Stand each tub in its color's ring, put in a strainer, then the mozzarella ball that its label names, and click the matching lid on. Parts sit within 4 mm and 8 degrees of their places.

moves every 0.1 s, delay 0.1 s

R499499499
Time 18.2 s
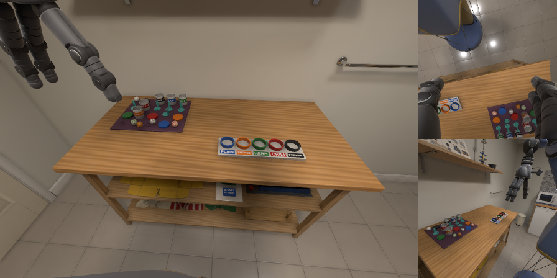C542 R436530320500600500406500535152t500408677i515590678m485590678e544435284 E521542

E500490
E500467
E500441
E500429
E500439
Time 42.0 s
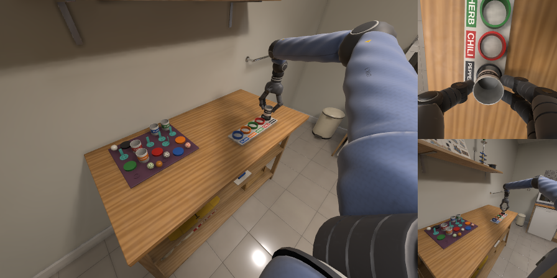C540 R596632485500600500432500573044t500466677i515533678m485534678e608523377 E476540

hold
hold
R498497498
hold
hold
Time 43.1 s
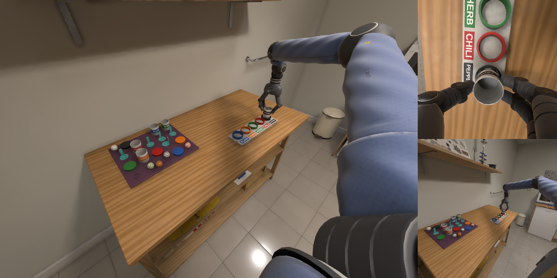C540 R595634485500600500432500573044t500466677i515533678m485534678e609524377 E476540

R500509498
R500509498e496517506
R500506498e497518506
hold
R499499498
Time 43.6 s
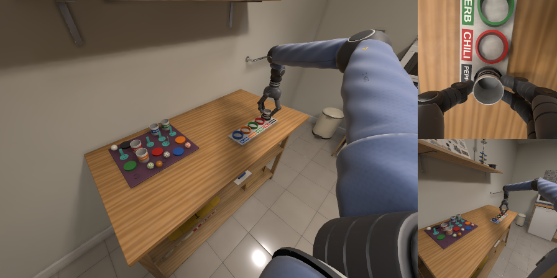C540 R596639485500600500432500573044t500466677i515533678m485534678e610529377 E476540

Rt500506498i500498500
hold
Rt500505499m500496499
Rt500501500i500499500m500499500
Rt500499500i500501500m500501500
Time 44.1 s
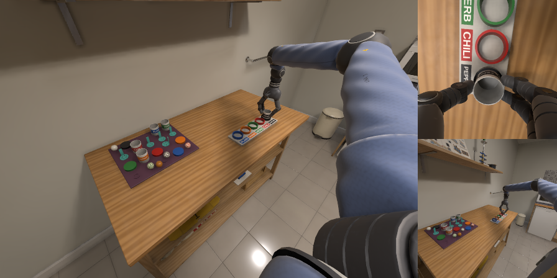C540 R595640485500600500432500573044t500466676i515533678m485534678e610529377 E476540

R499497498t500498500i500502500m500502500
Rt500497500i500503500m500503500
Rt500496500i500504500m500504500
Rt500489500i500510500m500510500
Ri500509500m500508500
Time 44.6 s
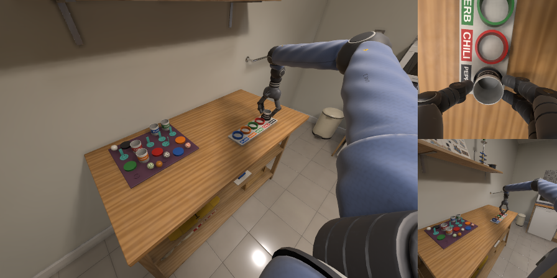C540 R595639485500600500432500573051t500463676i515536678m485537678e610529377 E476540

Ri500507500
hold
Rm500501500
R500493498
R500486498
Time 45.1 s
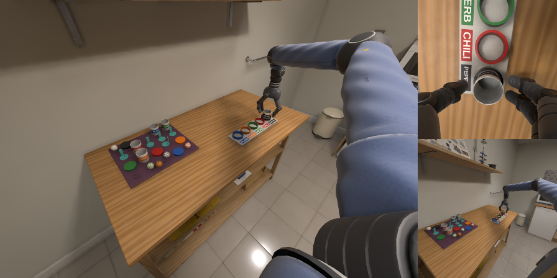C540 R595639485500600500432500573069t500453676i515545678m485545678e610529377 E476540

R498474498
R493466496
R477470490500498500500
R460479483500497500500e495488500
R451489479499497499500e494491500
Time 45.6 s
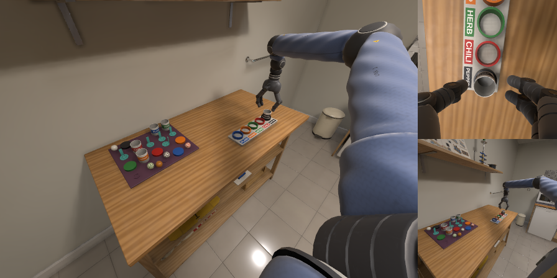C540 R589627482500600501430499572069t500453676i515545678m485545678e611523376 E476540

R448495478499497500500e493495502
R449498478499497500500e493497502
R449499478500497500500
R448499478500497501500
R447499478499497501500
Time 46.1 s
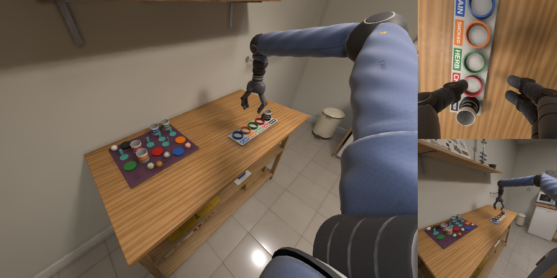C540 R563625472501600501427500568069t500453676i515545678m485545678e610519375 E476540

R448499478499497501500e483499508
R448499478500497501500e482497508
R448499478500496501500e481498508
R448499478500496501500e480500509
R449499479500497500500e477501510
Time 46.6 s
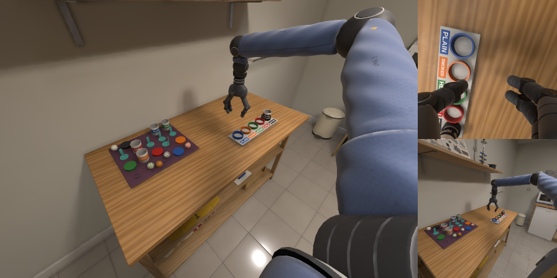C540 R533626460500600500422500563069t500453676i515545678m485545678e602516378 E476540

R448498478500497500500e475500510
R449499478499497501500e475499509
R448498478499497501500
R449499479500497501500
R449499479500497500500
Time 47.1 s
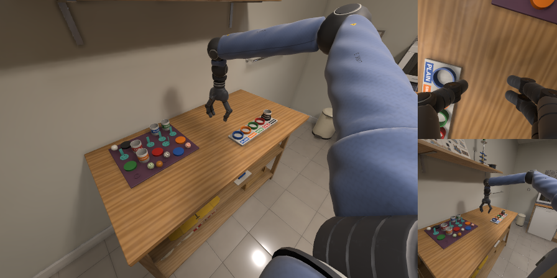C540 R509626450501600500419500559069t500453676i515545678m485545678e591515382 E476540

R449499478500497500500e468500509
R448499478500497501500e466498508
R449499478500497501500e466499507
R449499478500496501500e464501507
R447499478500496501500e459495505
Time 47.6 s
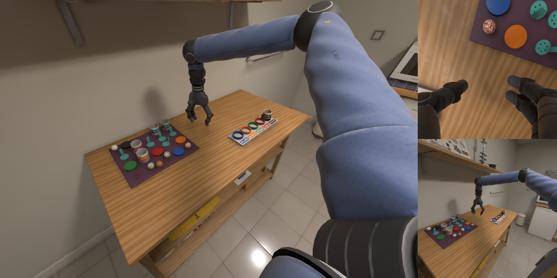C540 R482626439500600500416500554069t500453676i515545678m485545678e575513386 E476540

R448498479500497500500e456487501
R448498479500497500500e456491501
R448499478500497501500e458499502
R449499479500497501500
R449499478500497501500
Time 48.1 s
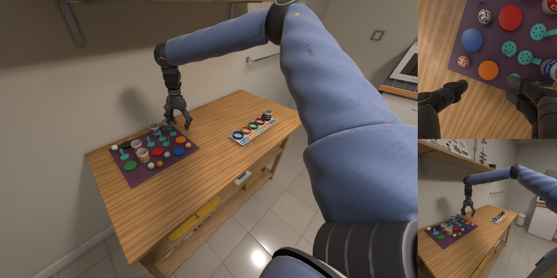C540 R455626428500600500413500549069t500453676i515545678m485545678e553509387 E476540

R449499478500497500500
R448498478500497500500e454503497
R448499478500497500500e454502495
R448499478500497501500e455505495
R449500478500497501500e455507494
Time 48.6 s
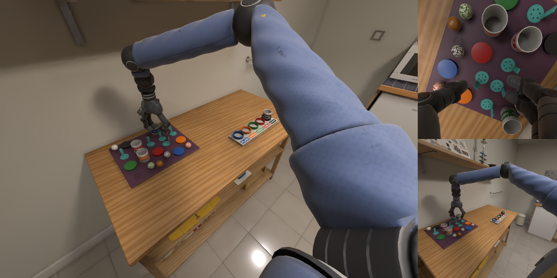C540 R428626418501600500410501544069t500453676i515545678m485545678e530509385 E476540

R449501478500496501500e454508492
R454505480e457510492
R461508483501498500500e462510492
R473510488501498500500
R485511493
